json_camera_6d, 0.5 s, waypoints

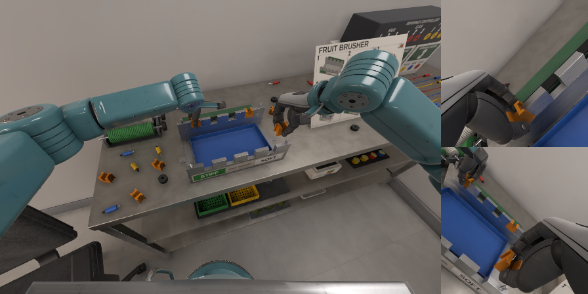R 171 -53 471, 0 62 79, -29 -75 59, 16, tips 15 30 124, 21 61 125, 4 61 126. L -94 -91 614, -2 62 79, 24 77 -59, 16, tips 16 -32 124, 21 -64 125, 4 -63 125. Base. Head 0 52. Camera 1359, 0 -62 -78
{"right": {"position": [0.171, -0.053, 0.471], "rotation": [-0.956, 0.231, -0.183, -0.295, -0.752, 0.590], "gripper": 0.016, "thumb": [0.015, 0.030, 0.124], "index": [0.021, 0.061, 0.125], "middle": [0.004, 0.061, 0.126]}, "left": {"position": [-0.094, -0.091, 0.614], "rotation": [0.970, -0.175, 0.168, 0.241, 0.767, -0.594], "gripper": 0.016, "thumb": [0.016, -0.032, 0.124], "index": [0.021, -0.064, 0.125], "middle": [0.004, -0.063, 0.125]}, "base": [0.000, 0.000, 0.000], "head": [-0.002, 0.901]}

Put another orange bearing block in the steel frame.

{"right": {"position": [0.171, -0.053, 0.471], "rotation": [-0.956, 0.231, -0.183, -0.295, -0.752, 0.590], "gripper": 0.001, "thumb": [0.016, 0.049, 0.118], "index": [0.020, 0.049, 0.121], "middle": [0.004, 0.054, 0.122]}, "left": {"position": [-0.094, -0.086, 0.620], "rotation": [0.970, -0.175, 0.167, 0.241, 0.767, -0.594], "gripper": 0.001, "thumb": [0.017, -0.049, 0.118], "index": [0.020, -0.053, 0.122], "middle": [0.004, -0.054, 0.121]}, "base": [0.000, 0.000, 0.000], "head": [-0.002, 0.901]}
